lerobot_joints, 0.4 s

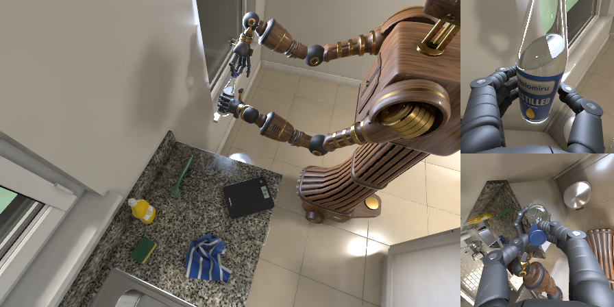R joints 63 -11 55 25 -103 132, 745 -1 1193, 14 52 -84, -36 -77 -53, 24, tips 0 -20 144, 23 10 145, 0 21 146, -23 78 145. L joints 27 -4 82 -142 53 -164, 768 80 1066, 75 -54 -39, -66 -58 -47, 57, tips 0 39 144, 23 -35 147, 0 -36 147, -23 -36 147. Torso joints 874. Camera 410 861 1971, 21 -46 -86, -93 -36 -4
{"right_j1.pos": 63.1, "right_j2.pos": -11.4, "right_j3.pos": 55.1, "right_j4.pos": 24.5, "right_j5.pos": -102.5, "right_j6.pos": 131.9, "right_grip.pos": 19, "right_thumb_x.pos": 0.0, "right_thumb_y.pos": -20.2, "right_thumb_z.pos": 143.7, "right_index_x.pos": 23.0, "right_index_y.pos": 9.5, "right_index_z.pos": 145.1, "right_middle_x.pos": 0.0, "right_middle_y.pos": 21.0, "right_middle_z.pos": 145.6, "right_ring_x.pos": -23.0, "right_ring_y.pos": 78.0, "right_ring_z.pos": 145.3, "left_j1.pos": 26.6, "left_j2.pos": -4.0, "left_j3.pos": 81.5, "left_j4.pos": -142.1, "left_j5.pos": 53.4, "left_j6.pos": -164.2, "left_grip.pos": 45, "left_thumb_x.pos": 0.0, "left_thumb_y.pos": 39.2, "left_thumb_z.pos": 144.2, "left_index_x.pos": 23.0, "left_index_y.pos": -35.4, "left_index_z.pos": 146.9, "left_middle_x.pos": 0.0, "left_middle_y.pos": -35.5, "left_middle_z.pos": 146.5, "left_ring_x.pos": -23.0, "left_ring_y.pos": -35.6, "left_ring_z.pos": 146.9, "t1.pos": 874.1}

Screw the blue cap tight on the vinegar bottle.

{"right_j1.pos": 62.7, "right_j2.pos": -11.4, "right_j3.pos": 55.8, "right_j4.pos": 24.7, "right_j5.pos": -102.8, "right_j6.pos": 132.8, "right_grip.pos": 24, "right_thumb_x.pos": 0.0, "right_thumb_y.pos": -24.5, "right_thumb_z.pos": 144.1, "right_index_x.pos": 23.0, "right_index_y.pos": 14.1, "right_index_z.pos": 145.4, "right_middle_x.pos": 0.0, "right_middle_y.pos": 25.0, "right_middle_z.pos": 146.2, "right_ring_x.pos": -23.0, "right_ring_y.pos": 77.7, "right_ring_z.pos": 145.1, "left_j1.pos": 26.0, "left_j2.pos": -4.3, "left_j3.pos": 82.4, "left_j4.pos": -142.8, "left_j5.pos": 52.8, "left_j6.pos": -163.8, "left_grip.pos": 33, "left_thumb_x.pos": 0.0, "left_thumb_y.pos": 5.2, "left_thumb_z.pos": 134.0, "left_index_x.pos": 23.0, "left_index_y.pos": -14.9, "left_index_z.pos": 142.0, "left_middle_x.pos": 0.0, "left_middle_y.pos": -16.9, "left_middle_z.pos": 142.4, "left_ring_x.pos": -23.0, "left_ring_y.pos": -16.1, "left_ring_z.pos": 142.1, "t1.pos": 874.3}
